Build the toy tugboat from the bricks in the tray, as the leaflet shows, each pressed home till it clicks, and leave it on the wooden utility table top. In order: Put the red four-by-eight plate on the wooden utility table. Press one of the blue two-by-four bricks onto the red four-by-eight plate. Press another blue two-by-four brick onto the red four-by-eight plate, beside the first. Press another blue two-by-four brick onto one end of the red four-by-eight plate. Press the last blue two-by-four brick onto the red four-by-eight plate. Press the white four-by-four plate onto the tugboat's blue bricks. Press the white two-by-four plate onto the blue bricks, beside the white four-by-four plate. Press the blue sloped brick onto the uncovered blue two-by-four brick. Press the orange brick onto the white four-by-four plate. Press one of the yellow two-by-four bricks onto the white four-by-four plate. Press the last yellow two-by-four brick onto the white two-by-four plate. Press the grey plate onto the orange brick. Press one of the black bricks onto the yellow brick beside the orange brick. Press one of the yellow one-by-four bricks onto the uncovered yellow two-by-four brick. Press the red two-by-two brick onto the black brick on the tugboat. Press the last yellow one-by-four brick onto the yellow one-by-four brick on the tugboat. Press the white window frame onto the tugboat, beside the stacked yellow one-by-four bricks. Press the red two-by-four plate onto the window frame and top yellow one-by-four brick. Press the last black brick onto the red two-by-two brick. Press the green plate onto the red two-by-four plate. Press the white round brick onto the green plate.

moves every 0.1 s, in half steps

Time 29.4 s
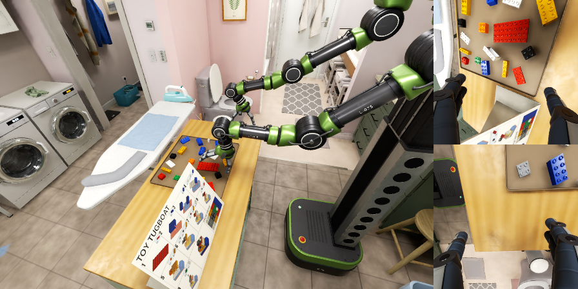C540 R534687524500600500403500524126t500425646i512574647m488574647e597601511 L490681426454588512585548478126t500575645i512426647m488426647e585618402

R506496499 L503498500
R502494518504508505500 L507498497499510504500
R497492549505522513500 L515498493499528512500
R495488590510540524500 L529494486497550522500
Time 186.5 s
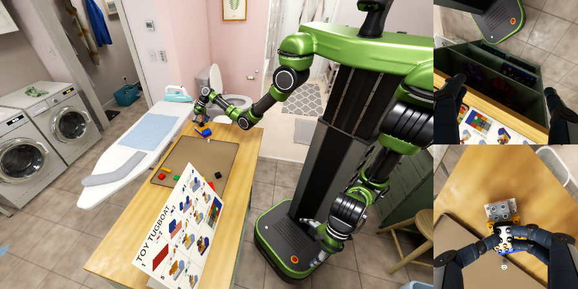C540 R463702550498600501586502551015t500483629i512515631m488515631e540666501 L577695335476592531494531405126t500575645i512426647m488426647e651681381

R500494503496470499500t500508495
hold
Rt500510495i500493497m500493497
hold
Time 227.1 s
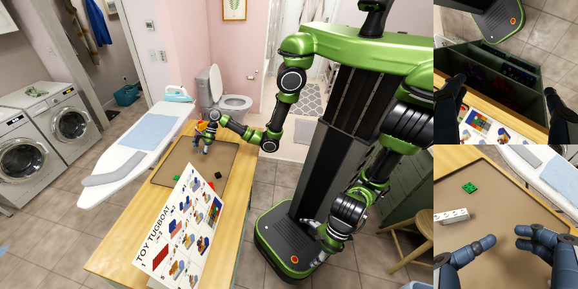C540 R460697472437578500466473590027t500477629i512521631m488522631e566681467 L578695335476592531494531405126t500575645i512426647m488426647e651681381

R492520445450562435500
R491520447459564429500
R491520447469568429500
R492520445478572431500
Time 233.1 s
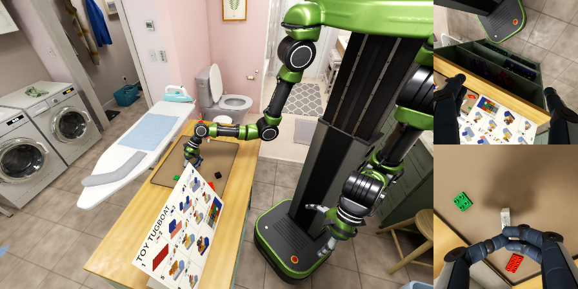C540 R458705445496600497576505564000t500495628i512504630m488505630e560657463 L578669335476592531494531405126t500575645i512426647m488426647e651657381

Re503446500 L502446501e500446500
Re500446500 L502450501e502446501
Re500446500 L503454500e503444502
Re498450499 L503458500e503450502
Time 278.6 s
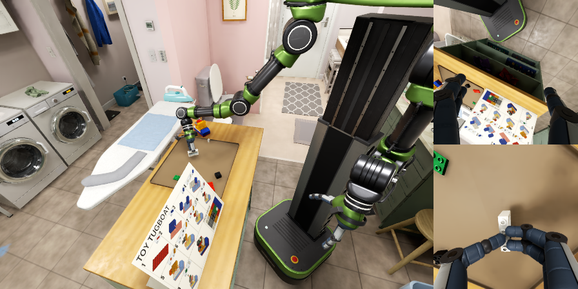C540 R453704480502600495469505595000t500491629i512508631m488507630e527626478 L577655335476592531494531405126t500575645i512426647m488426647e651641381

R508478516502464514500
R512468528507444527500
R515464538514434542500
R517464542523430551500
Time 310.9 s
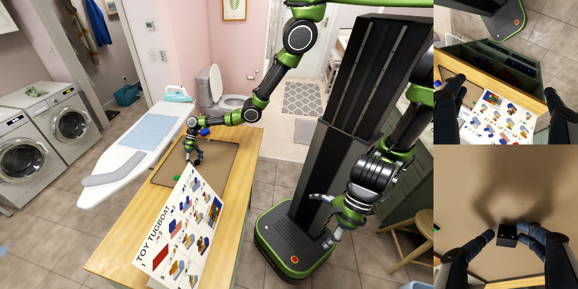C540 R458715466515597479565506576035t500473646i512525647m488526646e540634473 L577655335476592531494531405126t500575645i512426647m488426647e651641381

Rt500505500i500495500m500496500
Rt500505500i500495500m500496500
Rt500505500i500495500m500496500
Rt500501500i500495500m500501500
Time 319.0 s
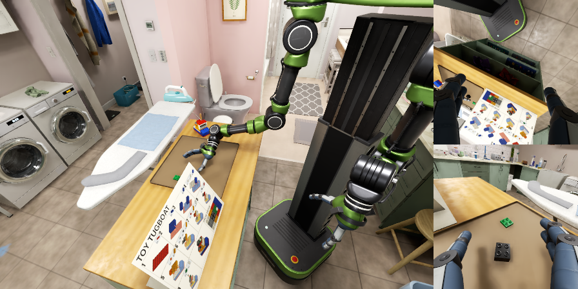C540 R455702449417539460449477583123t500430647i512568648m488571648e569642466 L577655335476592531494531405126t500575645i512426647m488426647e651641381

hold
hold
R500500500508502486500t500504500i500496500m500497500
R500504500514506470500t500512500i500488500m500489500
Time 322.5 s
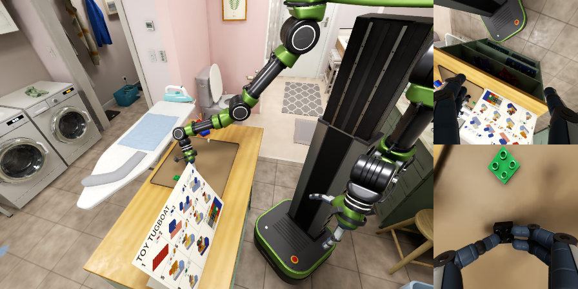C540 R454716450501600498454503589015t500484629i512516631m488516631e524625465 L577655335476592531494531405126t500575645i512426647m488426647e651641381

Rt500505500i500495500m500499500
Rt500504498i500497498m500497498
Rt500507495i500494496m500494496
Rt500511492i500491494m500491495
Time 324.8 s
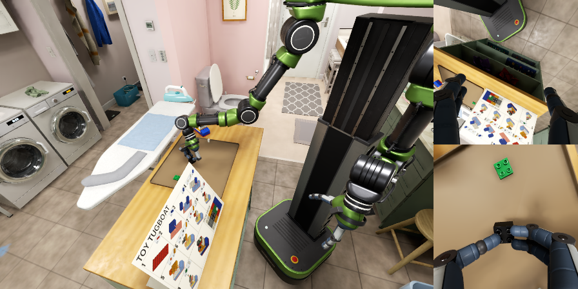C540 R454703462481598499423486562014t500484630i512515631m488515631e534631467 L577655335476592531494531405126t500575645i512426647m488426647e651641381

R516466588528422547500
R512468594536418533500
R509472597542416517500
R507476601547414504500
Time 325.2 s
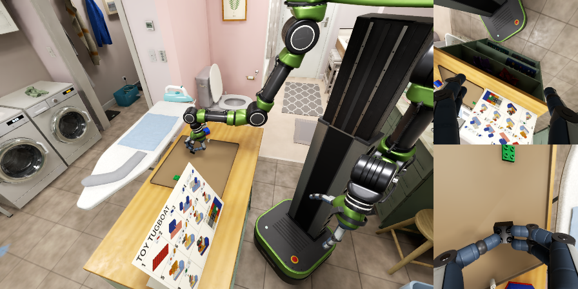C540 R455698477463593503409463518014t500484630i512515631m488515631e546636468 L578655335476592531494531405126t500575645i512426647m488426647e651641381

R506478602548414495500
R507480603545414485500
R506482602539414473500
R504484598531416460500
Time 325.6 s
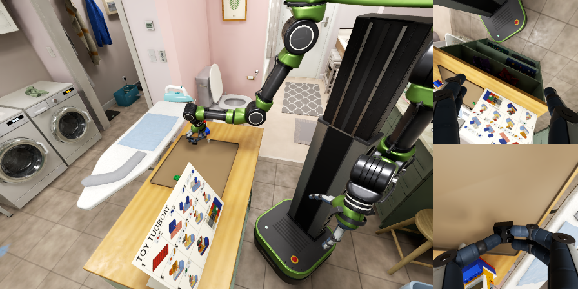C540 R456695494468594508411472465014t500484630i512515631m488515631e545636469 L577655335476592531494531405126t500575645i512426647m488426647e651641381

R500490593519420450500
R501494589509422443500
R501494592503420448500
R503488596500414458500
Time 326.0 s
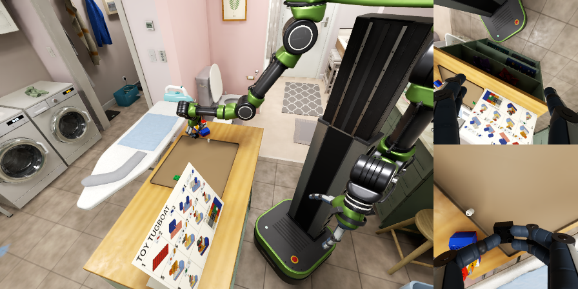C540 R456694509493600504431498428014t500484630i512515631m488515631e533630474 L577655335476592531494531405126t500575645i512426647m488426647e651641381

R506482602500408473500
R509478605500404486500
R512476607502402494500
R511478609503400500500m500492497
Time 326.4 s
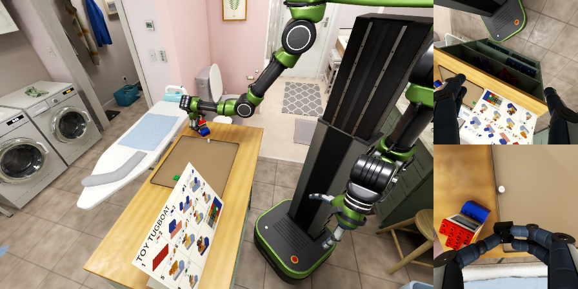C540 R458691526501600502477502403014t500484630i512515631m488515631e534629479 L577655335476592531494531405126t500575645i512426647m488426647e651641382

R510480610502400501500
R508484609502400501500
R508488606502404501500
R508492602502408504500
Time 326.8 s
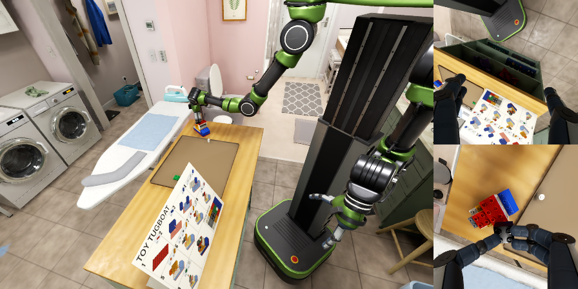C540 R458689543500600502532502405014t500484629i512515631m488515631e540631484 L577655335476592531494531405126t500575645i512426647m488426647e651641381

R507498586502424504500
R508502567502440504500
R505510541502462501500
R504516518
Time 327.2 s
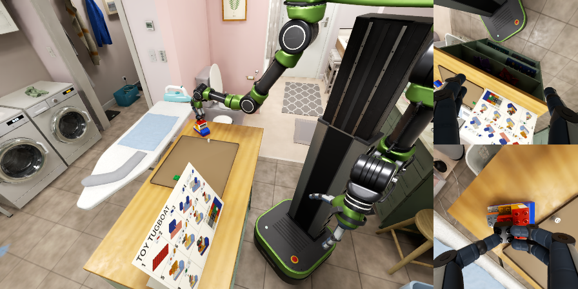C540 R459690554498600502561503421014t500484629i512515631m488515631e542631489 L577655335476592531494531405126t500575645i512426647m488426647e651641381

R503516502
R504512498
hold
hold
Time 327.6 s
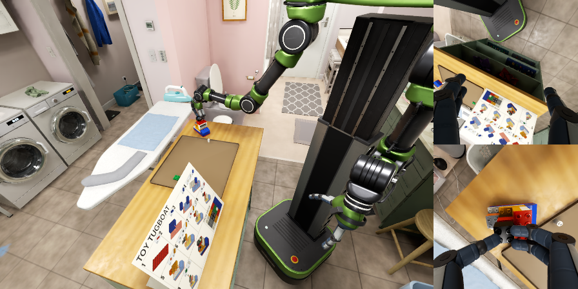C540 R459692554498600503562503422014t500484629i512515631m488515631e542631489 L577655335476592531494531405126t500575645i512426647m488426647e651641381

hold
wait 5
R504500498
R504500498499502502500
R505504496
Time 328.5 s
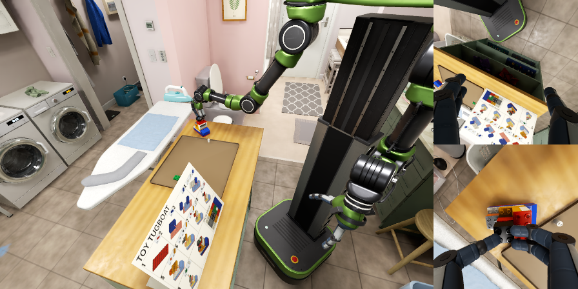C540 R459693554498600502562503421014t500484629i512515631m488515631e542631489 L577655335476592531494531405126t500575645i512426647m488426647e651641381

R504504498
R504510498
R504514498
R504516498
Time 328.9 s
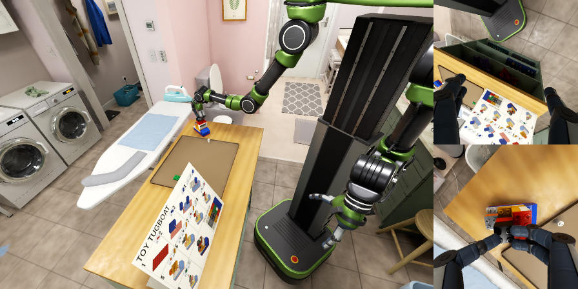C540 R459694554497600502561503421015t500484629i512515631m488515631e542631489 L577655335476592531494531405126t500575645i512426647m488426647e651641381

R504518498
R504518498
R505518496
hold
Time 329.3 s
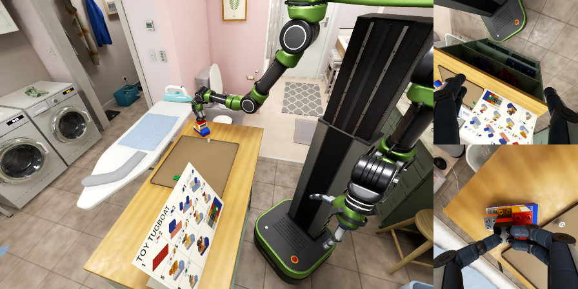C540 R459694554497600503561504421015t500483629i512515630m488515630e542631489 L578655335476592531494531405126t500575645i512426647m488426647e651641381

hold
R504508498t500509495i500494497m500494498
R503500500t500503499i500498500m500498500
R503496500t500499500i500501500m500501500
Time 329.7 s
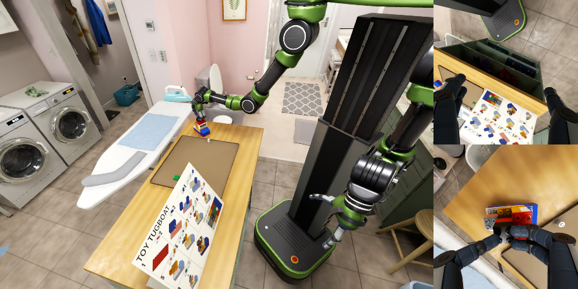C540 R459694554497600502561504421015t500483629i512515630m488515630e542631489 L578655335476592531494531405126t500575645i512426647m488426647e651641381

R501494498t500498500i500502500m500502500
R501482498t500496500i500504500m500504500
R502472494500498500500
R497470473500496500500m500503500
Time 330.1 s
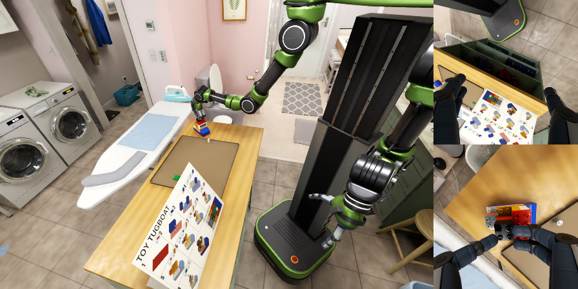C540 R459692553498600502561503421022t500480629i512518630m488518630e542631489 L577655335476592531494531405126t500575645i512426647m488426647e651641381

R492482443500492500500i500502500
R483496407500488500500
R475510379502484501500
R471516364502480501500
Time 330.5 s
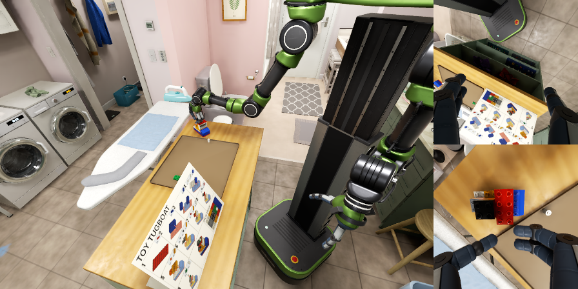C540 R456692539497600502567504426023t500479629i512520630m488519630e544634484 L577655335476592531494531405126t500575645i512426647m488426647e651641381

R471522359500480500500
R471524359500480500500
R469526358499480502500
R472528357499480502500
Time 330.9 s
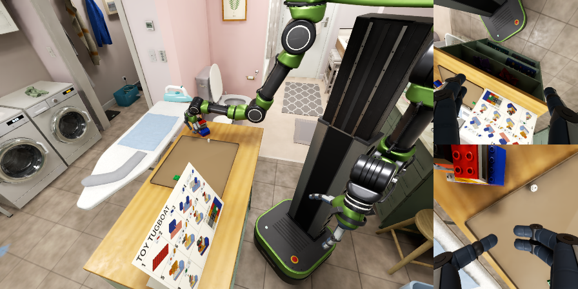C540 R451696516497600503575504434023t500479629i512520630m488519630e547636476 L577655335476592531494531405126t500575645i512426647m488426647e651641381

R472526357499480502500
R472526357500480500500
R471526359500480500500
R469526358502480501500
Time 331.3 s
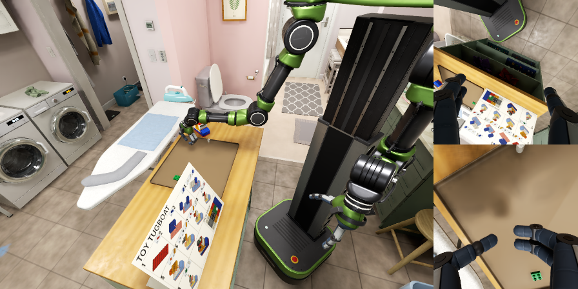C540 R445700493497600503582504442023t500479629i512520630m488519630e547637469 L577655335476592531494531405126t500575645i512426647m488426647e651641381

R469524358500480503500
R471526359499480502500
R471526359499480502500
R471526359499480502500
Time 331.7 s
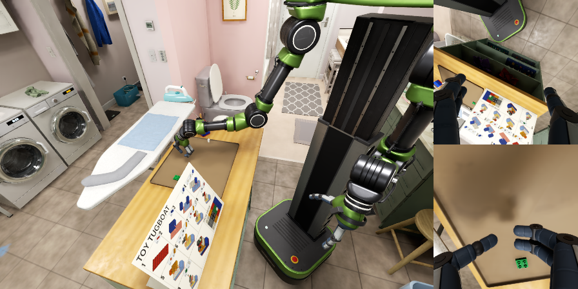C540 R440705470496600503588505452023t500479629i512520630m488519630e544636463 L577655335476592531494531405126t500575645i512426647m488426647e651641381

R471524359499480502500
R471524361499482502500
R472522370500482500500
R477518391500484500500
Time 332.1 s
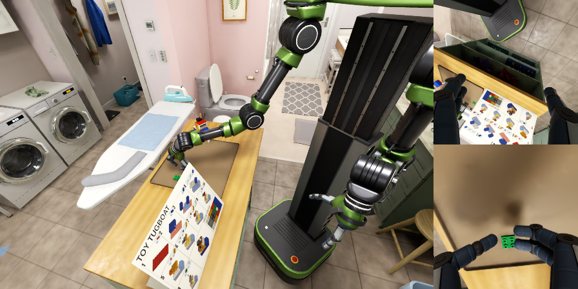C540 R435709448495600502592505461023t500479629i512520630m488519630e537632456 L577655335476592531494531405126t500575645i512426647m488426647e651641381

R484516415500488500500
R492516450
R497520473499496502500
R500518493
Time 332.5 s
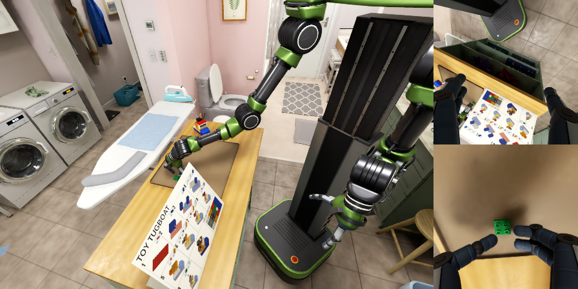C540 R433712439495600502594505465023t500479629i512520630m488519630e532629452 L577655335476592531494531405126t500575645i512426647m488426647e651641382

R501514498
hold
hold
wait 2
R504506501t500504500i500495500m500495500
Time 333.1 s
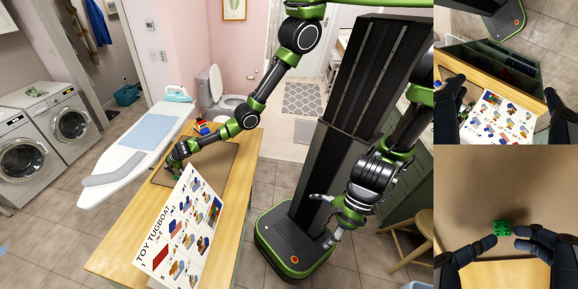C540 R433714439495600502594506466023t500479629i512520630m488519630e531628452 L577655335476592531494531405126t500575645i512426647m488426647e651641381

R504514501
R504520501
R503522500t500504500i500496500m500496500
R503518500t500501500i500499500m500499500
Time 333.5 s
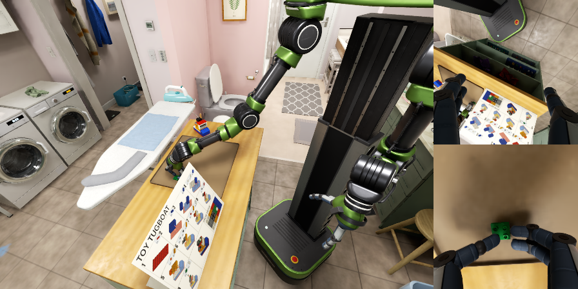C540 R433717439495600502594506466014t500483629i512515630m488514630e530628451 L577655335476592531494531405126t500575645i512426647m488426647e651641381

R503514500t500504498i500497499m500497499
Rt500501500i500499500m500499500
Rt500504498i500497498m500496498
Rt500507496i500494497m500494497
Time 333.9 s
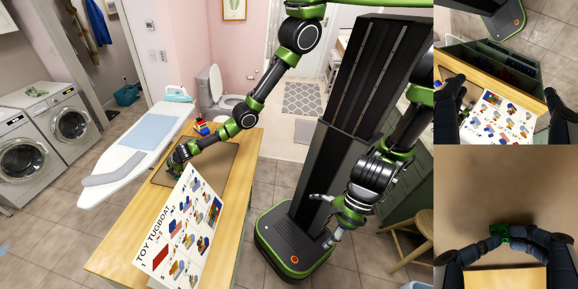C540 R433719439495600502594506466009t500487628i512513630m488512630e529627451 L577655335476592531494531405126t500575645i512426647m488426647e651641381

Rt500507496i500494497m500494497
Rt500505498i500495499
Rt500495505i500503503m500504503
Rt500499505i500499503m500499503
